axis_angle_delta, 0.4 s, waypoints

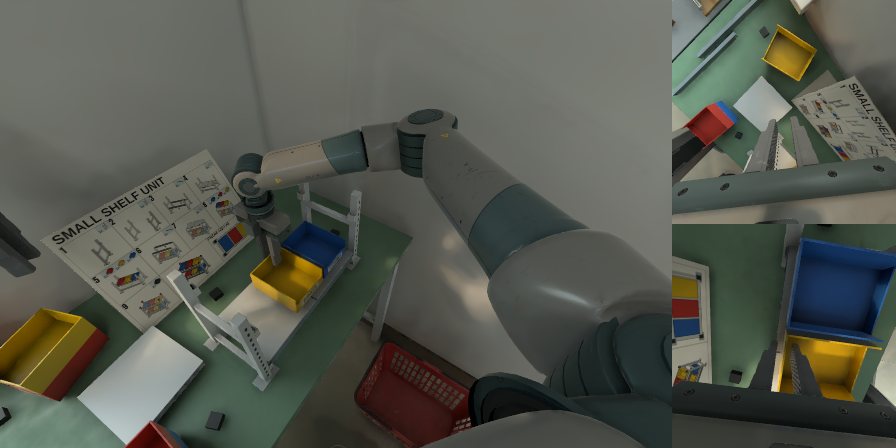R 629 -90 104, 0 0 -100, -85 -53 0, 22. L 585 279 347, 0 0 -100, 100 0 0, 22. Base. Head -26 45. Camera 130 -34 699, 64 -31 -71, -44 -90 0

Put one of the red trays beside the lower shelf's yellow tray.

right position: -0.7 0.4 2.8; rotation: 0.80 -0.57 0.20 0.1
left position: 0.0 0.0 0.0
base: 0.0 0.0 0.0
